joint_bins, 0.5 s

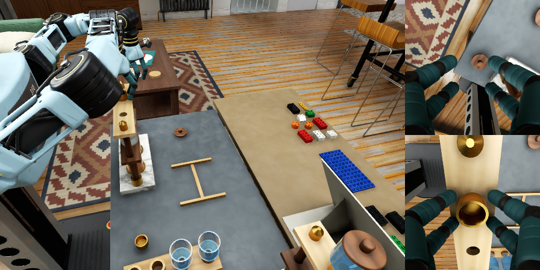R joints 118 -7 -90 84 118 -90 90, 330 131 289, 0 0 -100, 100 1 0, 34, tips 19 -25 131, 19 25 131, -19 25 131, -19 -25 131. L joints 111 85 -96 119 -81 102 -25, 382 362 230, 0 0 -100, 50 -87 0, 33, tips 18 25 131, 19 -25 131, -19 -25 131, -19 24 131. Torso joints 582. Base. Camera 405 -601 731, 20 72 -67, 97 -25 2

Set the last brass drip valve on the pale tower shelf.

141 154 140 140 141 111 123 80 128 126 128 128 130 128 128 130 128 128 126 128 128 128 128 128 128 128 128 76 128 128 128 128 128 128 128 128 128 128 128 128 129 128 128 128
